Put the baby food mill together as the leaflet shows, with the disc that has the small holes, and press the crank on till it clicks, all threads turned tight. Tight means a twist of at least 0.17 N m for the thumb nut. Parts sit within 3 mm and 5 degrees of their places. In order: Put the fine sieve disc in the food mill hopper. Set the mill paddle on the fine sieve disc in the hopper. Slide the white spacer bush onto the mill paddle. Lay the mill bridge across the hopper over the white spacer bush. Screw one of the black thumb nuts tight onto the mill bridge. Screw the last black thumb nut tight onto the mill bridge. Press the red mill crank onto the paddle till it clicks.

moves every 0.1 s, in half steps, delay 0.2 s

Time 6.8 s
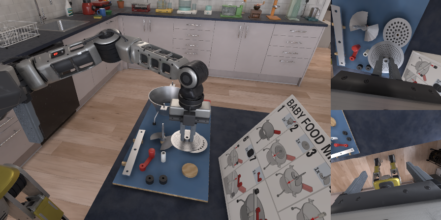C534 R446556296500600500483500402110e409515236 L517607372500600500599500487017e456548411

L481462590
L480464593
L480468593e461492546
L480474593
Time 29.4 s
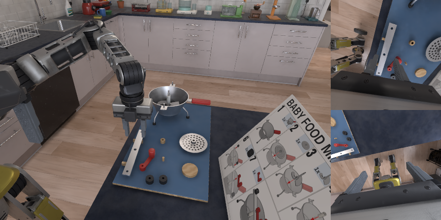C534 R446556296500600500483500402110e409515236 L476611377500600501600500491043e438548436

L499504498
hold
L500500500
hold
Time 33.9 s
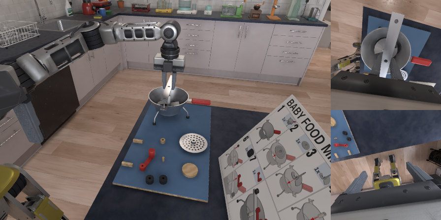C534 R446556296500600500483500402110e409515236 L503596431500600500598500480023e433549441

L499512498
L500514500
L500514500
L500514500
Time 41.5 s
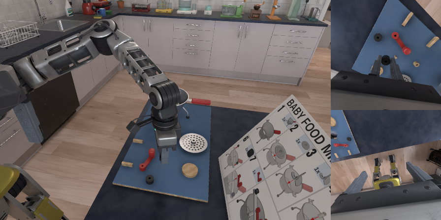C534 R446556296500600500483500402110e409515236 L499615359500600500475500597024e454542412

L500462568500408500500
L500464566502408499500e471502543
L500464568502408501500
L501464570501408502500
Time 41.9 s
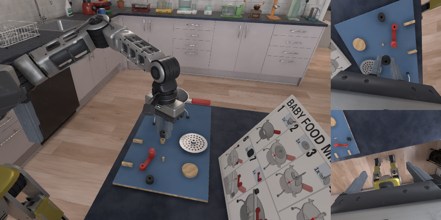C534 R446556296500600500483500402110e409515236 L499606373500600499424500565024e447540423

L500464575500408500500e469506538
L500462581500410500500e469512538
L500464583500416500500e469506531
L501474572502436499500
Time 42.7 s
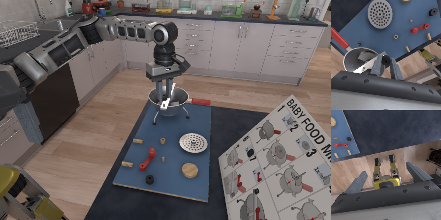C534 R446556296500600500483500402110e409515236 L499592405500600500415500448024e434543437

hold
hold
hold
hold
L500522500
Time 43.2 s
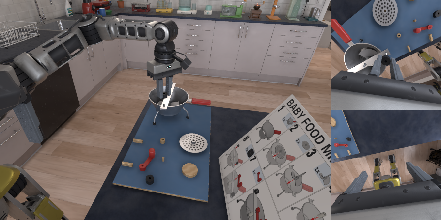C534 R446556296500600500483500402110e409515236 L499591408500600500419500442024e434543438

L500544500
L500540500
L500524500
hold
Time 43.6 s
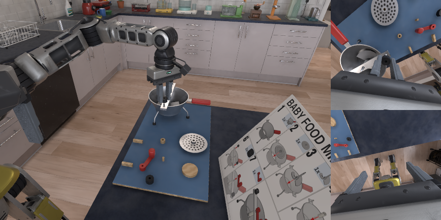C534 R446556296500600500483500402110e409515236 L499596408500600500418500442024e434545439

L500502500
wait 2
L500508500
L500514500500506500500
L500512500500546500500e497502503
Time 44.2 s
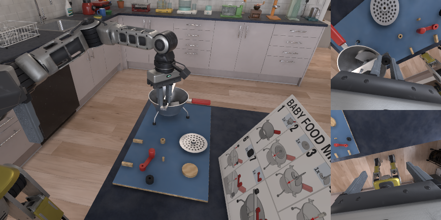C534 R446556296500600500483500402110e409515236 L499599408500600500419500442024e434546439

L500504500500588500500e497502503
L500502500500606500500
L500502500500610500500
L500502500500612500500e499504502
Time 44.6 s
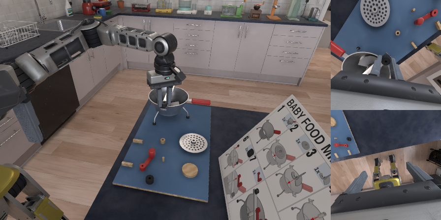C534 R446556296500600500483500402110e409515236 L499601408500600500404500472024e434547439

L498502501500612500500
L498500501500610500500
L498500501500610500500e500500500
L498500501500610500500
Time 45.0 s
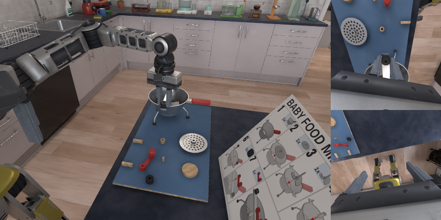C534 R446556296500600500483500402110e409515236 L499601408500600500415500553024e434548440

L498500501500610500500
L498500501500610500500
L500500500500612500500e500500500
L500500500500612500500
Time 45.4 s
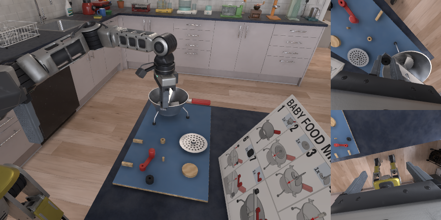C534 R446556296500600500483500402110e409515236 L499601408500600500471500596024e434549440

L500500500500610500500
L501500502500610500500
L501500502500610500500e500502500
L501500502500610500500
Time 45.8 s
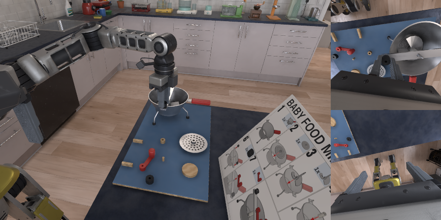C534 R446556296500600500483500402110e409515236 L499601408500600500552500585024e434550440

L501500502500610500500
L501502502500610500500e502502499
L501502502502610499500
L501502502502610499500
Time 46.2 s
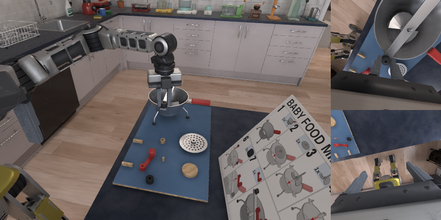C534 R446556296500600500483500402110e409515236 L499601408500600500600500509024e434551440

L502500501500610500500e500500500
L502500501500610500500
L502502501500610500500
L502502499500610500500
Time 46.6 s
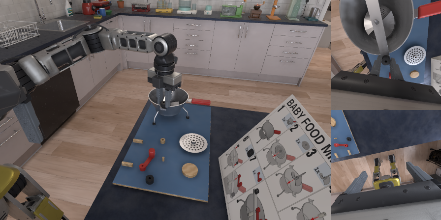C534 R446556296500600500483500402110e409515236 L499601408500600500573500432024e435552440

L502502501500604500500e500500500
L501502502500564500500
L501502502500522500500
hold
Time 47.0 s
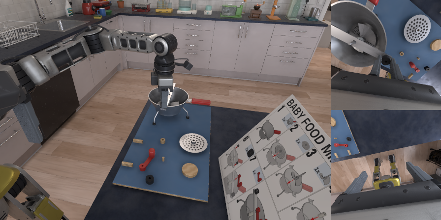C534 R446556296500600500483500402110e409515236 L499601408500600500501500400024e435553440

hold
hold
L502502501500500500510
hold
L500500500
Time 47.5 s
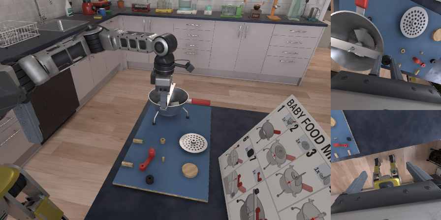C534 R446556296500600500483500402110e409515236 L499601408500600500491500400024e435552440

hold
L499498498500474500500
L500500500500430500500
L498500501500400500500
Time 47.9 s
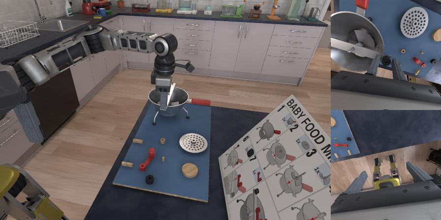C534 R446556296500600500483500402110e409515236 L499601408500600500491500400034e435552440

L498498501500390500500e496494501
L499498498500390500500
L499498498500390500500
L498500501500390500500e501490498
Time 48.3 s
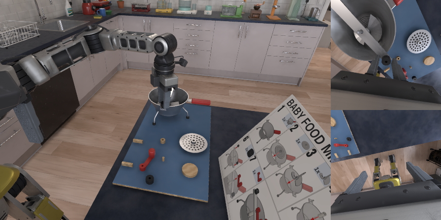C534 R446556296500600500483500402110e409515236 L499601408500600500554500416034e435552441

L500500500500388500500
L499498498500390500500
L500500500501390502500
L501500502501390502500
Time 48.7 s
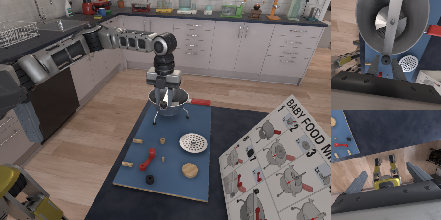C534 R446556296500600500483500402110e409515236 L499601408500600500596500473034e434551441

L500500500500390500500e499492498
L500500500500388500500
L499500498500388500500
L500500500500390500500e499492498
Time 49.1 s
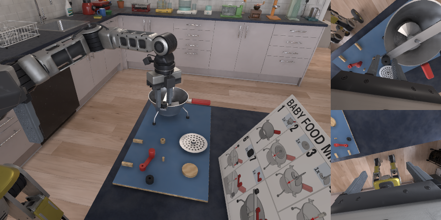C534 R446556296500600500483500402110e409515236 L499601408500600500579500562034e434550440

L500500500500390500500
L500500500500390500500
L500500500500390500500
L500500500500388500500e498490499
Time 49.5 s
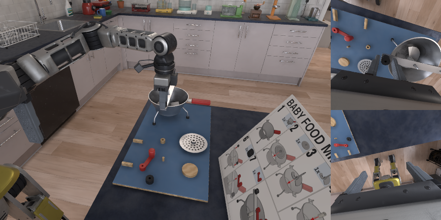C534 R446556296500600500483500402110e409515236 L499601408500600500517500599034e434549440

L500500500500388500500
L500500500500390500500
L500500500500390500500
L500500500500390500500e499492498
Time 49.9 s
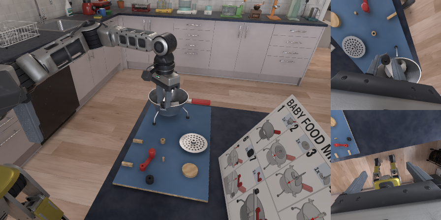C534 R446556296500600500483500402110e409515236 L499601408500600500430500571034e434548440

L500500500500390500500
L500500500500414500500
L500500500500458500500
hold
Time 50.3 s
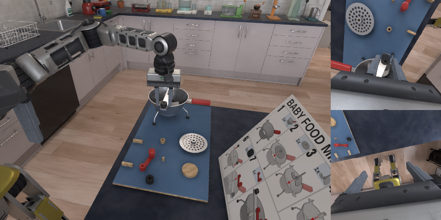C534 R446556296500600500483500402110e409515236 L499601408500600500400500496034e434547439

hold
L500500500500500500466
hold
hold
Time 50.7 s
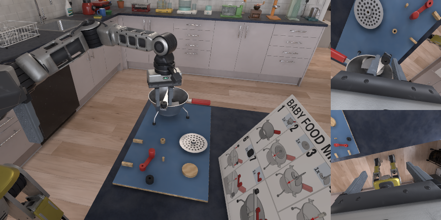C534 R446556296500600500483500402110e409515236 L499601408500600500402500478034e434547439

hold
L500500500500508500500
L500500500500548500500
L500500500500590500500e497504503
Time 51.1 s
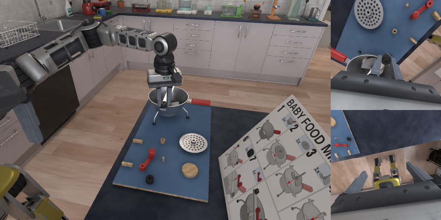C534 R446556296500600500483500402110e409515236 L499601408500600500402500478023e434547439

L500500500500606500500
L500500500500610500500e497504503
L500500500500610500500
L500500500500610500500
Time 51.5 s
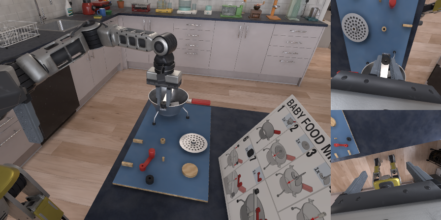C534 R446556296500600500483500402110e409515236 L499601408500600500409500542023e434548440

L500502500500612500500e497504503
L500502500500612500500
L500502500500610500500
L500502500500610500500e500500500
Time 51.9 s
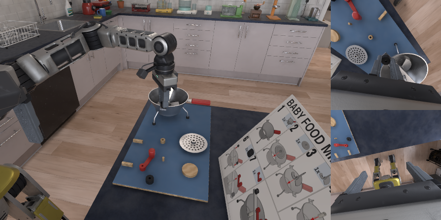C534 R446556296500600500483500402110e409515236 L499601408500600500471500596023e434549440

L500502500500610500500
L500502500500612500500
L500502500500612500500
L500502500500610500500e502500499
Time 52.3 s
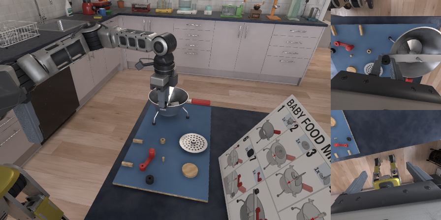C534 R446556296500600500483500402110e409515236 L499601408500600500551500586023e434550440

L500502500500610500500
L500502500500612500500
L500502500501612502500
L500502500501610502500e498500501
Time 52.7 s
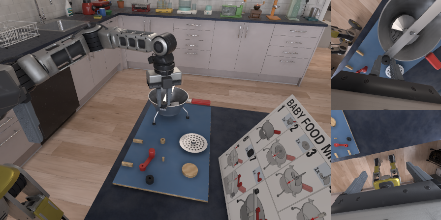C534 R446556296500600500483500402110e409515236 L499601408500600500598500519023e434551440

L500502500500610500500
L500502500500610500500
L500502500501610502500
L500502500500612500500e500500500
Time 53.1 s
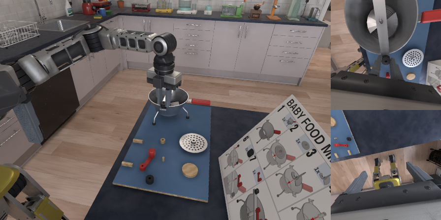C534 R446556296500600500483500402110e409515236 L499601408500600500586500449023e434551441

L500502500500612500500
L500502500500602500500
L500502500500564500500
hold
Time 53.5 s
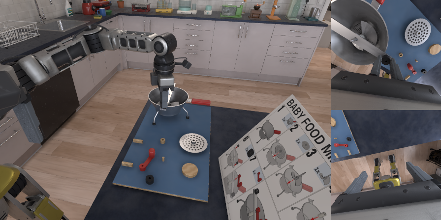C534 R446556296500600500483500402110e409515236 L499601408500600500510500400023e435552441

L500502500500504500500
hold
hold
L500502500500498500510
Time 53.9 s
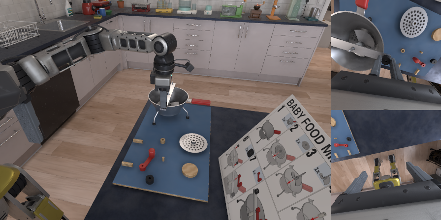C534 R446556296500600500483500402110e409515236 L499601408500600500491500400023e435553441

hold
hold
L500498500500500500500
L500498500500476500500
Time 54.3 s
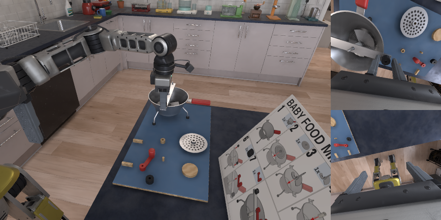C534 R446556296500600500483500402110e409515236 L499601408500600500491500400033e435553441

L500500500500430500500e499492498
L500500500500400500500
L500498500500390500500
L500500500500390500500
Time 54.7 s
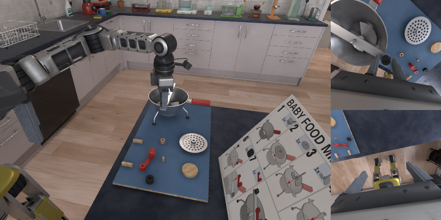C534 R446556296500600500483500402110e409515236 L498601408500600500525500403033e435552441

L500502500500390500500e496494501
L498500501500390500500
L500498500500388500500
L500500500500388500500e501492498
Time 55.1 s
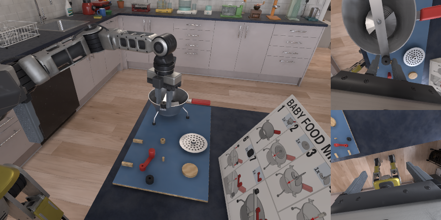C534 R446556296500600500483500402110e409515236 L498601408500600500588500453033e434552441

L500500500500390500500
L500500500500390500500
L500502500500390500500
L500500500500390500500e499492498
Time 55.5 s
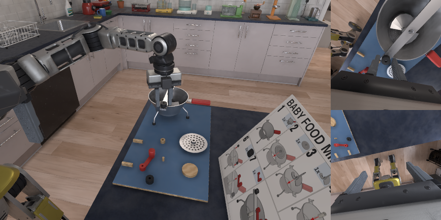C534 R446556296500600500483500402110e409515236 L498601408500600500594500534033e434551441

L500500500500388500500
L500498500500388500500
L500500500498390501500e499494498
L500500500498390501500
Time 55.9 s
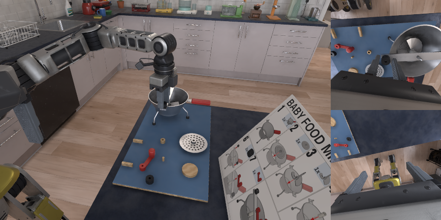C534 R446556296500600500483500402110e409515236 L498601408500600500546499589033e434550440

L500500500500390500500
L500500500500390500500
L500500500500390500500e499492498
L500500500500390500500
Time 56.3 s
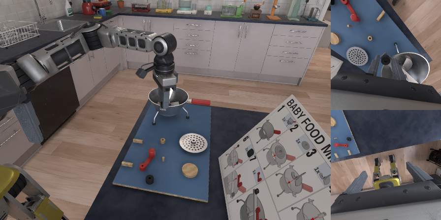C534 R446556296500600500483500402110e409515236 L498601408500600500456500590033e434549440

L500500500500388500500
L500502500500388500500e499492498
L500500500500390500500
L500498500500416500500
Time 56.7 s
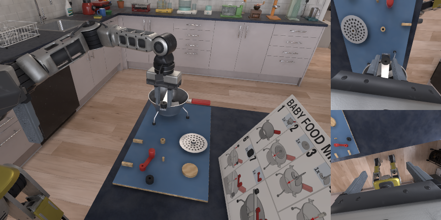C534 R446556296500600500483500402110e409515236 L498601408500600500404500527033e434548440

L500500500500458500500
hold
hold
L500500500500502500467
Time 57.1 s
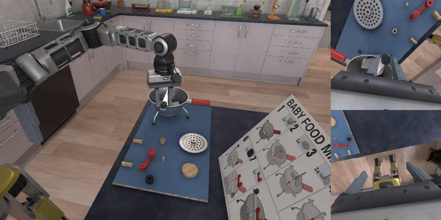C534 R446556296500600500483500402110e409515236 L498601408500600500403500478033e434547440

hold
L500500500500500500500
hold
L500500500500508500500
L500500500500546500500
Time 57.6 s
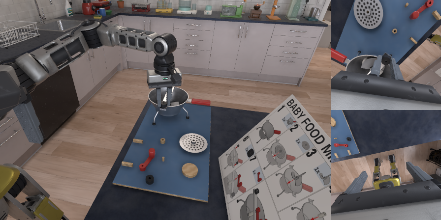C534 R446556296500600500483500402110e409515236 L499601408500600500402500478024e434547440

L500500500500588500500e499504502
L500500500500608500500
L500500500500610500500e497504503
L500500500500610500500
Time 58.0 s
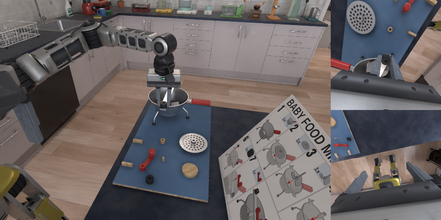C534 R446556296500600500483500402110e409515236 L499601408500600500401500512024e434548440

L500500500500610500500
L500500500500610500500e500500500
L500500500500612500500
L500500500500612500500
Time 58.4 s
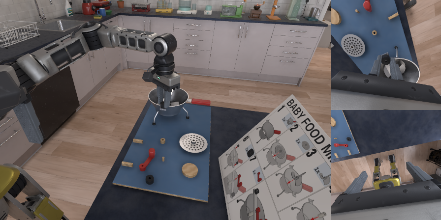C534 R446556296500600500483500402110e409515236 L499601408500600500442500582024e434549440

L498500501500610500500
L498500501500610500500e502500499
L500500500500612500500
L500500500500612500500
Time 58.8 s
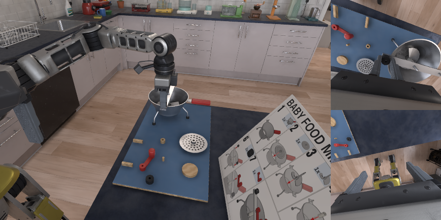C534 R446556296500600500483500402110e409515236 L499601408500600500522500598024e434550440

L500500500500610500500
L500500500500610500500e500500500
L500500500500610500500
L500500500500610500500
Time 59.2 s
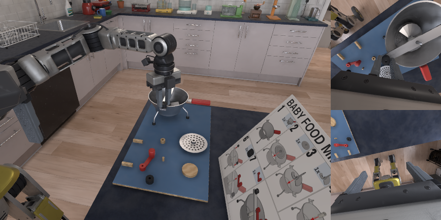C534 R446556296500600500483500402110e409515236 L498601408500600500587500549024e434551441

L500500500500612500500e500502500
L500500500500612500500
L500500500500610500500
L500500500500610500500e502500499
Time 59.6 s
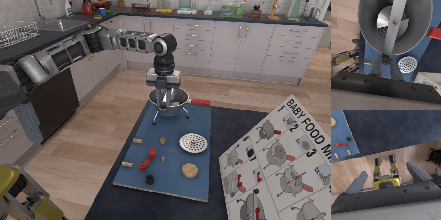C534 R446556296500600500483500402110e409515236 L498601408500600500595500468024e434551441

L500500500500610500500
L500500500500612500500
L500500500500604500500
L500500500500564500500
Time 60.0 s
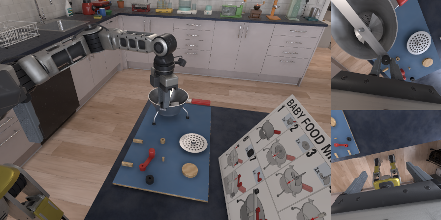C534 R446556296500600500483500402110e409515236 L498601408500600500540500408024e434552441

L500500500500522500500
hold
hold
hold
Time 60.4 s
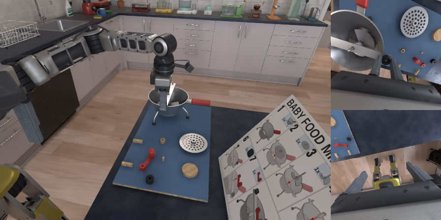C534 R446556296500600500483500402110e409515236 L498601408500600500491500400024e435553441

L500500500500500500510
hold
hold
hold
L500500500500476500500e499490498
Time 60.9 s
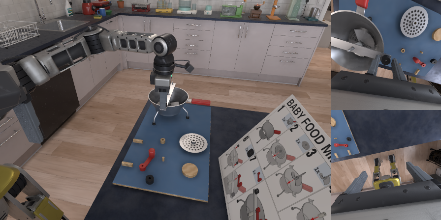C534 R446556296500600500483500402110e409515236 L498601408500600500491500400034e435553441

L500500500500430500500
L500500500500400500500
L500500500500390500500
L500500500500390500500e496494501
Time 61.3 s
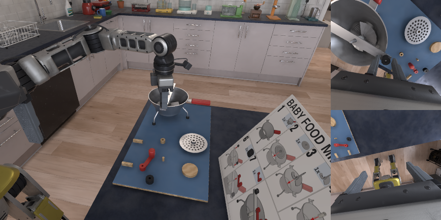C534 R446556296500600500483500402110e409515236 L498601408500600500525500403034e435552441

L498500501500390500500
L499498498500390500500
L500500500500388500500
L500502500500388500500e499492498
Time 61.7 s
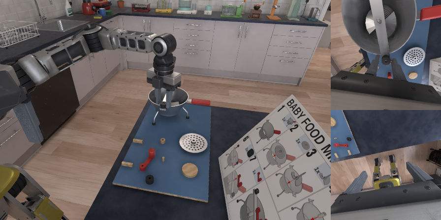C534 R446556296500600500483500402110e409515236 L498601408500600500588500453034e434552441

L500502500501390502500
L500498500500390500500
L500500500500390500500
L500500500500390500500e499492498
